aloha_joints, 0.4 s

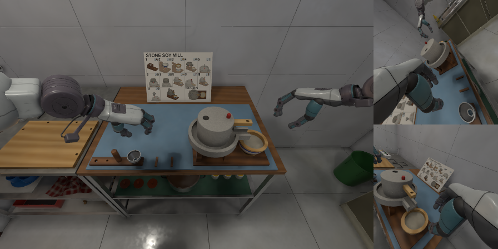R joints 108 85 -91 112 108 -40 -9, 633 -382 224, 0 29 -96, 87 48 14, 44, tips 21 26 153, 29 91 155, 6 90 154. L joints 137 68 -126 129 85 -30 -19, 584 185 201, 28 0 -96, -26 96 -7, 46, tips 21 -25 153, 30 -91 155, 6 -91 155. Torso joints 472. Base. Head 0 46. Camera 201 0 634, 70 0 -72, 0 -100 0
[2.398, 1.182, -2.207, 2.250, 1.480, -0.517, -0.327, 0.39, 0.021, -0.025, 0.153, 0.030, -0.091, 0.155, 0.006, -0.091, 0.155, 1.877, 1.489, -1.589, 1.956, 1.879, -0.692, -0.154, 0.37, 0.021, 0.026, 0.153, 0.029, 0.091, 0.155, 0.006, 0.090, 0.154, 0.472, 0.000, 0.000, 0.000, 0.000, 0.801]

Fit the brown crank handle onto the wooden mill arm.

[2.248, 1.359, -2.086, 2.152, 1.855, -0.671, -1.072, 0.39, 0.021, -0.024, 0.154, 0.030, -0.091, 0.155, 0.005, -0.091, 0.154, 1.877, 1.488, -1.589, 1.954, 1.881, -0.693, -0.156, 0.37, 0.021, 0.025, 0.153, 0.029, 0.091, 0.155, 0.006, 0.090, 0.154, 0.472, 0.000, 0.000, 0.000, 0.000, 0.801]
